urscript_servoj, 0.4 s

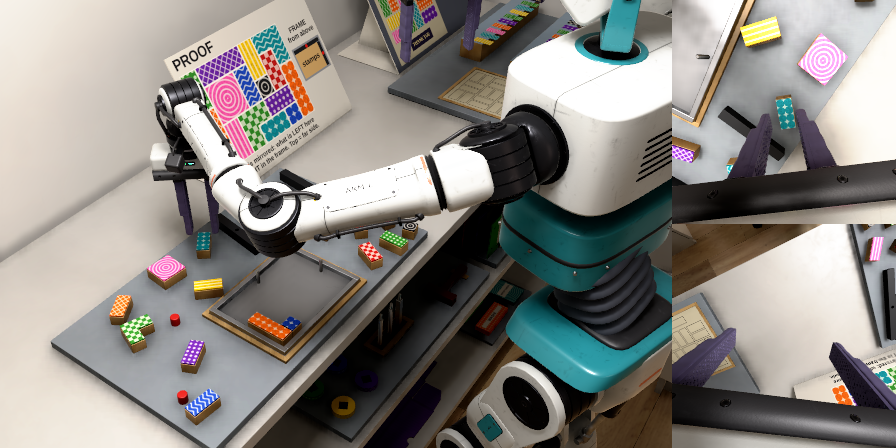R joints 104 20 -84 80 101 -103 76, 498 -82 263, 1 0 -100, 26 97 1, 128. L joints 60 56 -49 72 70 -100 -26, 511 463 79, -1 -1 -100, 57 82 -2, 34. Torso joints 370. Base. Camera -518 945 992, 61 -47 -63, -61 -79 0
servoj([1.8156, 0.3540, -1.4578, 1.3915, 1.7559, -1.7923, 1.3350]) # right
rq_move(0) # right
servoj([1.0538, 0.9809, -0.8497, 1.2598, 1.2292, -1.7488, -0.4528]) # left
rq_move(187) # left
set_torso([0.370])
set_base([0.000, 0.000, 0.0000])

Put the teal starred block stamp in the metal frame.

servoj([1.8150, 0.3540, -1.4574, 1.3905, 1.7566, -1.7924, 1.3342]) # right
servoj([1.0543, 0.9752, -0.8553, 1.2530, 1.2152, -1.7346, -0.4390]) # left
set_base([0.000, 0.000, 0.0001])
